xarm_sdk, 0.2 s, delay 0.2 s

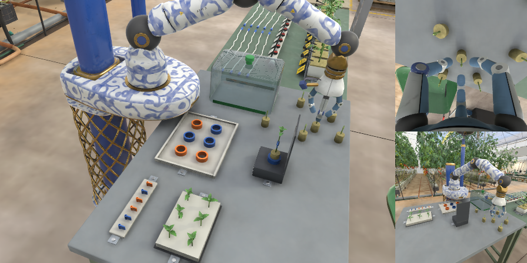R 643 163 79, 0 -1 -100, -1 100 -1, 38, tips 0 -27 146, 23 13 146, -23 13 146. Base. Camera 631 -802 719, -32 69 -65, 90 44 3
arm.set_servo_cartesian([642.6, 162.6, 78.5, -179.4, -0.1, -179.6])
arm.set_gripper_position(227)
arm.move_thumb(0.0, -27.3, 146.2)
arm.move_index(23.5, 13.2, 146.1)
arm.move_middle(-23.0, 13.3, 146.1)
base.move(0.0, 0.0, 0.0)

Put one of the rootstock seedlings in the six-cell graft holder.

arm.set_servo_cartesian([642.9, 163.0, 40.1, -179.5, -0.1, -179.6])
arm.set_gripper_position(228)
arm.move_thumb(0.0, -28.1, 146.7)
arm.move_index(23.2, 13.0, 146.4)
arm.move_middle(-22.9, 13.0, 146.5)
